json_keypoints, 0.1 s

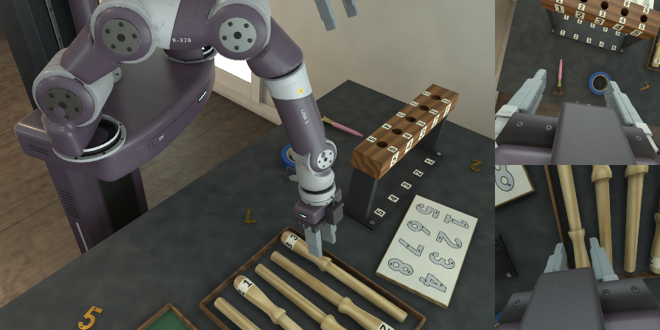R 487 -61 79, 20 -7 -98, -32 -95 0, 39. L 371 403 364, 49 -13 -86, -26 -96 0, 94. Base. Camera 575 -654 797, -30 69 -66, 92 40 0
{"right": {"points": [462.9, -52.6, 196.4, 496.8, -33.6, 79.1, 478.0, -89.3, 79.3]}, "left": {"points": [313.0, 418.7, 467.8, 356.3, 347.6, 364.3, 386.3, 457.6, 364.0]}, "base": [0.0, 0.0, 0.000]}

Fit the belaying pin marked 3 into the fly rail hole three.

{"right": {"points": [465.5, -54.4, 166.3, 499.9, -35.2, 49.3, 481.1, -90.9, 49.3]}, "left": {"points": [312.6, 418.7, 467.9, 356.0, 347.6, 364.4, 386.0, 457.6, 364.1]}}
